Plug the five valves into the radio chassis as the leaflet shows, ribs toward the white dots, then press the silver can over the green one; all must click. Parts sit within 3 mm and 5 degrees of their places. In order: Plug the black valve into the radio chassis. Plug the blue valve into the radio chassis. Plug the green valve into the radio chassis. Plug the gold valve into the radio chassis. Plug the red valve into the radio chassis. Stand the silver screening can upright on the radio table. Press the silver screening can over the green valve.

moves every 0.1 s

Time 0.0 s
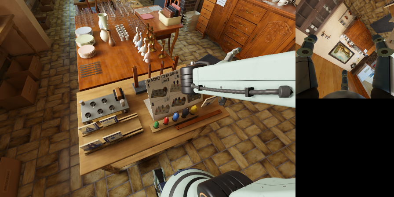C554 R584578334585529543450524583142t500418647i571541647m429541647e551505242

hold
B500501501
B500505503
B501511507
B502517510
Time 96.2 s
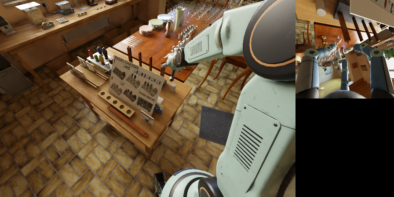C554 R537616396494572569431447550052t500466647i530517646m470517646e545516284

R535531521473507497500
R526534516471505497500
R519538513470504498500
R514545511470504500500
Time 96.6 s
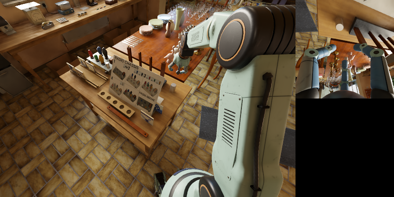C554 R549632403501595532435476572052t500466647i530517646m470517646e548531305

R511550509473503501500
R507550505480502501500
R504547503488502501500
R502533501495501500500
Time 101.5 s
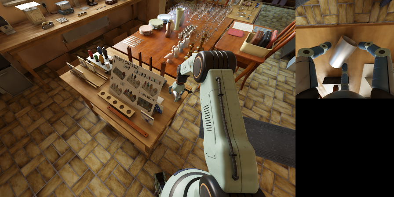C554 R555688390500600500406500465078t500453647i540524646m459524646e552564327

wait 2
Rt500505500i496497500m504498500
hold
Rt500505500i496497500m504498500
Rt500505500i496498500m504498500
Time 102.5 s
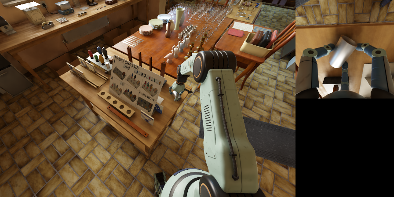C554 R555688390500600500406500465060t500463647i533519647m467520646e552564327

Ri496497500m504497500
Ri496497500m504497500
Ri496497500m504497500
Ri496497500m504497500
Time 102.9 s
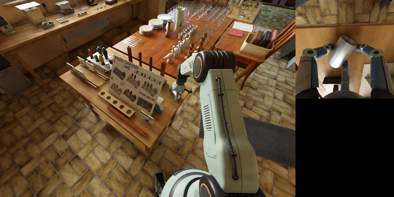C554 R555688390500600500406500465055t500461647i529518647m471518647e552564327

Ri496497500m504497500
Ri495497500m504497500
Ri495496500m504497500
Ri495496500m505496500
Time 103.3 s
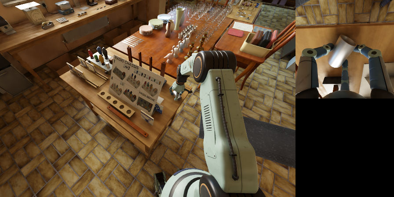C554 R555688390500600500406500465051t500461647i525516647m474516647e552564327

Ri499499499
Rt500502499i500499499m505496499
Ri498498499m502498499
Rt500509498i489492496m509494496
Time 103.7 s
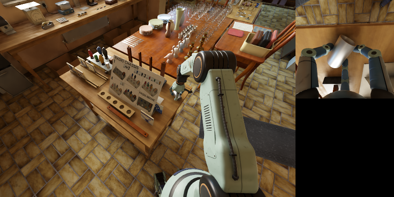C554 R555688390500600500406500465048t500460647i524515647m477514647e552564327

Rt500516496i481488492m516490492
Rt500521494i478486488m521486488
Rt500521494i484487491m516487491
Rt500522493i493487495m508487495
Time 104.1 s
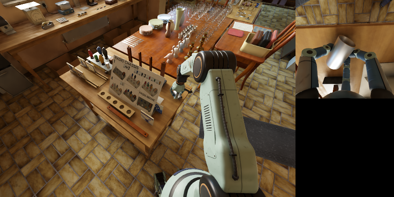C554 R555688390500600500406500465029t500461647i508512641m492512641e552564327

Rt500521494i500487498m501487498
Ri501486498m500486498
hold
R500495500i500485496m500485496
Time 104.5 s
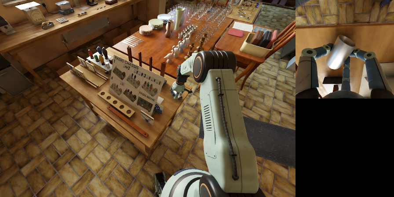C554 R555688390500600500406500465030t500461647i509512642m491512643e552564327

R500487500
R500485501500506500500i501485496m499485496
R500489502499517500500
R499493504499528500500t500522493i502485497m498485497
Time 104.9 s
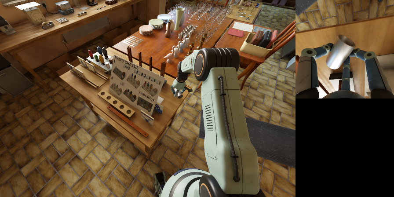C554 R555682391500600500403500477030t500460647i509511642m491511642e552561326

R499495506500536500500i503485498m497485498
R499496507500541500500
R499496507500543500500t500523493i504485498m496485498
R499497507500543500500
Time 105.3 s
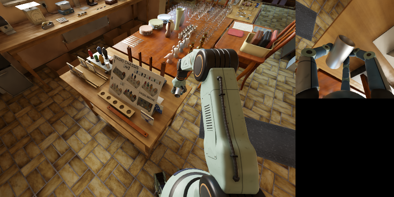C554 R555680394500600500410500543030t500460647i510510643m490510643e551562326

R499498507500543500500
R499500508500543500500
R499504507500544501500
R499507507500544501500
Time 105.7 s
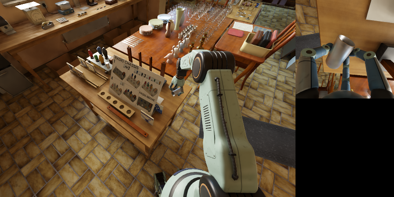C554 R554681397500600500456500590030t500460647i510510643m490510643e551565327

R499507508500544500500
R499507507500541500500
R499505506500538500500
R500504505500531500500
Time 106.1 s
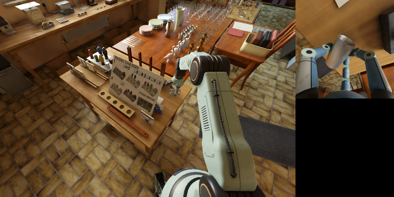C554 R554684400500600499515501599030t500460647i510510643m490510643e551570329

R500504503501522500500
R500502502501513500500
R499501501500505500500
hold
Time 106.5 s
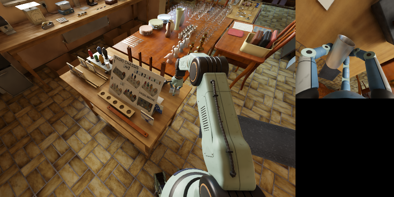C554 R554685401500600500531500595030t500460647i510510643m490510643e551571329

R500500500
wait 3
R500505500
R500510500
R500511500
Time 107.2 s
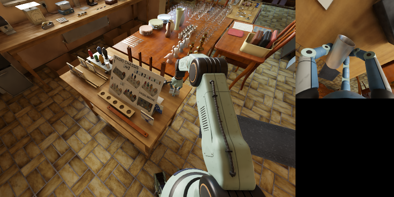C554 R554687401500600500531500595030t500460647i510510643m490510643e551573330

R500509500
R500506500
hold
hold
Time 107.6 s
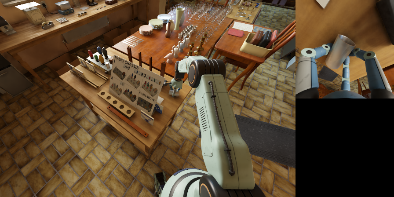C554 R554690401500600500531500595030t500460647i510510643m490510643e551575330

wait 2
Rt500512497i501495499m499495499
Rt500501500i499500500m501500500
Rt500498500i502501500m498501500
Rt500496500i504501500m495501500
Rt500491500i518507502m482507502
Rt500482499i534515503m466515503
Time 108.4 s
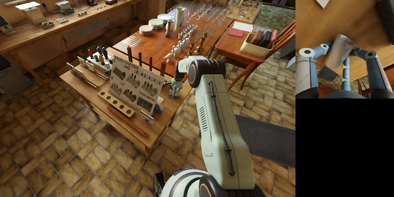C554 R554690401500600500531500595041t500454647i515513643m485513643e551575330

Rt500488500i527512503m473512503
Rt500498500
Rt500507500i505502500m494502500
Rt500508500
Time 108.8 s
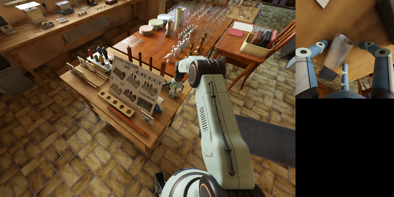C554 R554690401500600500531500595084t500446647i541525646m459525646e551575330

hold
Rt500503500i501500501m499500501
hold
hold
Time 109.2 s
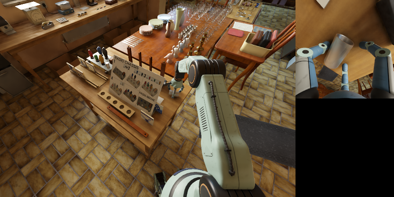C554 R554690401500600500531500595082t500451647i542525647m457525647e551575330

R499499497
R498496494
R499486495
R500476498500501500500
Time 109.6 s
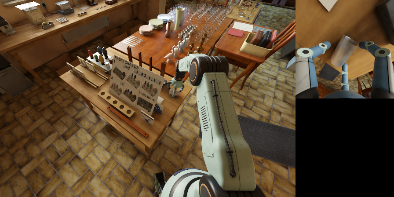C554 R554685399500600500531500595082t500451647i542525647m457525647e551571329

R501467499501504502500
R501463499501509505500
R502472498499521510500
R503487497496531516500
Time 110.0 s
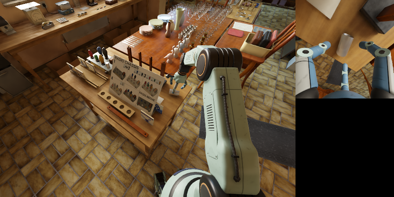C554 R554673399492600502547502588082t500451647i542525647m457525647e553561326

R504494498494535519500
R504495498493536520500
R503495497492535520500
R504494497491534520500
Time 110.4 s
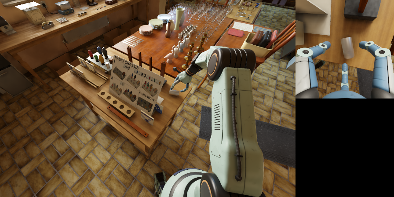C554 R554670398465594504582528550082t500451647i542525647m457525647e562561325

R504495496490533521500
R504495496489533521500
R503495497489530520500
R503496498490526519500
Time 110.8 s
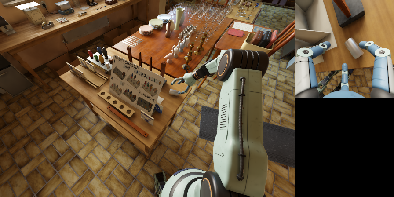C554 R555667396442581514581558501082t500451647i542525647m457525647e571561323

R502497498492520515500
R502498498494513510500
R501499498497507505500
R500500500
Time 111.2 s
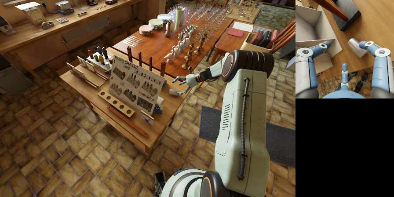C554 R556666396434572521568569478082t500451647i542525647m457525647e574562322

hold
hold
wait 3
R499501499
hold
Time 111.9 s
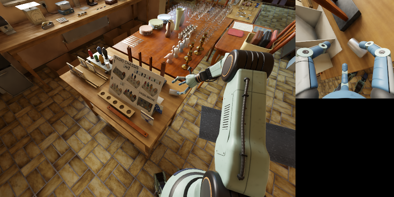C554 R555667395434572521569569478082t500451647i542525647m457525647e574562322

hold
hold
R501509502t500505500i496497500m504497500
R502519504500501500500
R501525504500502500500t500505500m504497500
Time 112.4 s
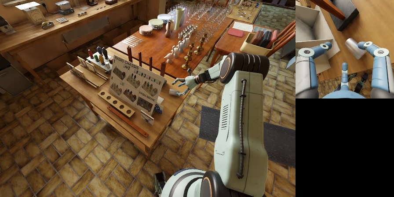C554 R556671396434572521569569478076t500455647i540523647m460523647e575565324

R501525504500502500500t500501500m502499500
R501523502t500506499i492495498m508496498
R501521501t500501500i499499500m501500500
R500519500t500507499i492495499m508495499
